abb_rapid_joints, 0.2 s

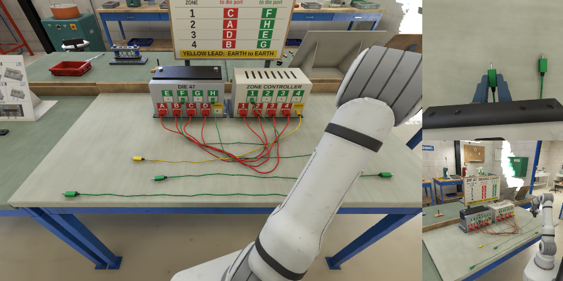R joints 59 28 91 -24 44 56, 336 -575 66, -7 -42 -91, -99 17 0, 15. Torso joints 353. Base. Camera 3 125 550, 70 -22 -68, -30 -95 0
MoveAbsJ [58.8,28.2,91.2,-23.5,43.7,55.5], vmax, fine, tool0;
g_MoveTo 14.8;
Set_torso [352.7];
Set_base [0.0,0.0,0.0];

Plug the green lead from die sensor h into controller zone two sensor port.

MoveAbsJ [56.3,24.8,93.1,-20.8,43.1,47.9], vmax, fine, tool0;
g_MoveTo 0.0;
Set_base [0.1,0.0,0.0];
